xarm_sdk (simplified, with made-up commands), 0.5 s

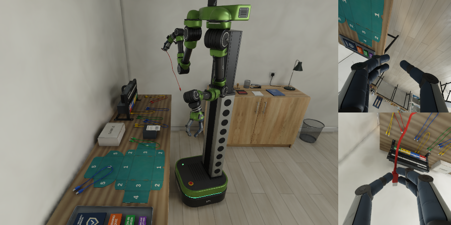R 232 -635 1402, 54 -21 -82, -6 96 -28, 7, tips 0 -12 145, 12 12 147, -12 13 147. L 281 427 1051, 33 34 -88, -94 6 -33, 22, tips 0 20 146, 12 -19 147, -12 -19 147. Base. Camera 637 1328 1706, -20 -86 -46, -97 23 -1
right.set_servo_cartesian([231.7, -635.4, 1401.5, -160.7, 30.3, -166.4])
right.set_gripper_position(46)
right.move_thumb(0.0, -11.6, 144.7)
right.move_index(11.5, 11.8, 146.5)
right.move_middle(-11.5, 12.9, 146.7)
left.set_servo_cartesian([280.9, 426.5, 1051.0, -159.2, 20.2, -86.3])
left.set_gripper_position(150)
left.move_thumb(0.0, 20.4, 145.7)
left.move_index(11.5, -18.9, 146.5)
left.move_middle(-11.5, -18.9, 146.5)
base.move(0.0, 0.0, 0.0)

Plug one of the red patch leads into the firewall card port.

right.set_servo_cartesian([228.8, -638.2, 1403.4, -159.9, 30.0, -165.5])
right.set_gripper_position(0)
right.move_thumb(0.0, 2.1, 138.7)
right.move_index(11.5, 1.0, 142.3)
right.move_middle(-11.5, 0.1, 141.8)
left.set_servo_cartesian([281.1, 426.7, 1050.9, -159.3, 20.1, -86.3])
left.set_gripper_position(147)
left.move_thumb(0.0, 20.0, 145.8)
left.move_index(11.5, -18.7, 146.8)
left.move_middle(-11.5, -18.7, 146.8)
base.move(-0.1, 0.2, 0.0)
